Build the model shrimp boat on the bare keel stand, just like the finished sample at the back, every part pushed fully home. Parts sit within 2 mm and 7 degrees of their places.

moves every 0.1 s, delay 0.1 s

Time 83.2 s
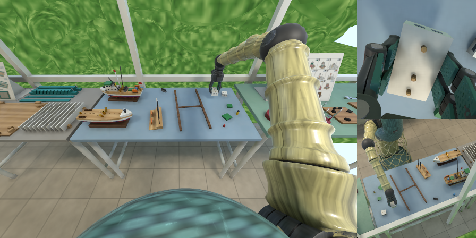C545 R570628468500600500600500506052e580523358

R458465495499490500500
R453473492499490500500
R451478490500490500500
R449483488500489500500
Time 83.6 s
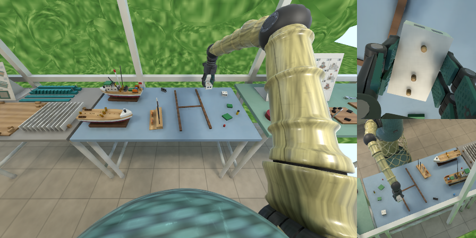C545 R550616465500600500598500522052e572514355

R448486487500488500500e482487495
R448489485500488500500
R448490485500488501500
R448491484499488501500
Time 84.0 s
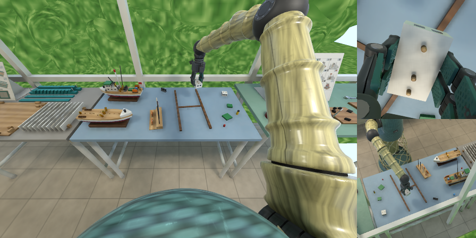C545 R527610459500600501592499540052e563508353

R448493483499488500500
R448494482500488500500
R449494481500488500500e481493496
R449494480500487501500
